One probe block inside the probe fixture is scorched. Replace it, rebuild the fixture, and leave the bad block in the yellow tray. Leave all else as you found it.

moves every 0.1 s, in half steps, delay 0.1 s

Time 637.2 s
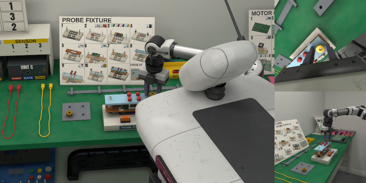C536 R525774615500600501591500458038e603712569

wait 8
R500500500500500500497
hold
hold
hold
R500500500500500500497
hold
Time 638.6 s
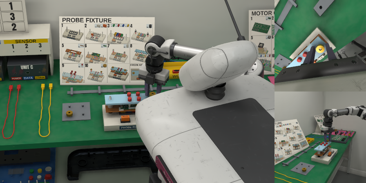C536 R525774615500600501591500458032e603712569

R500500500500500500497
hold
R500500500500500500497
hold
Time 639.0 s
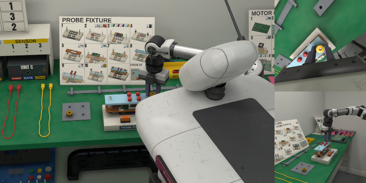C536 R525774615500600501591500458026e603712569

R500500500500500500497
hold
R500500500500500500497
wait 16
R500500500500500500514
hold
hold
hold
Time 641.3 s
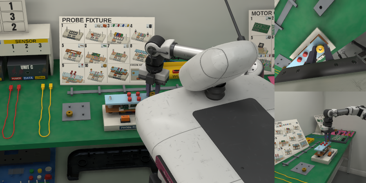C536 R525774615500600501591500458024e603712569

hold
hold
hold
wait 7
R500500500500492500500
